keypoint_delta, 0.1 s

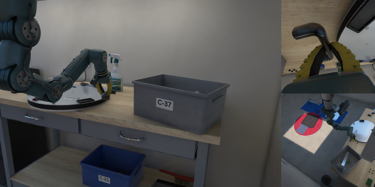R -186 316 1156, 7 91 42, -99 0 15, 16. Base. Camera 398, 1 26 97, 100 -3 0

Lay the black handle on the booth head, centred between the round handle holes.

R465494534489500500518499498 B500500500
